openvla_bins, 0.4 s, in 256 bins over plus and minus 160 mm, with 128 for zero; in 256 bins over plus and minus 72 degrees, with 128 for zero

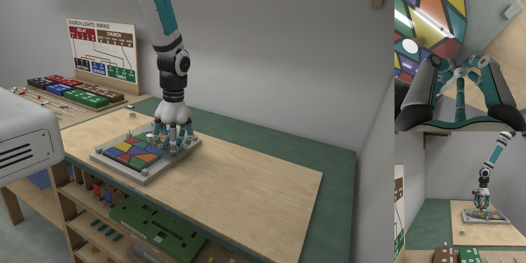R -75 43 750, -5 90 44, 65 36 -67, 35, tips 0 -26 146, 24 -8 146, 15 21 146, -14 21 147, -22 -9 146. Base. Camera 438, 5 -90 -44

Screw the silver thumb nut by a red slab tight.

128 128 128 128 132 130 49 128 132 129 125 129 128 127 126 128 129 125 128 130 130 129 128 128 128
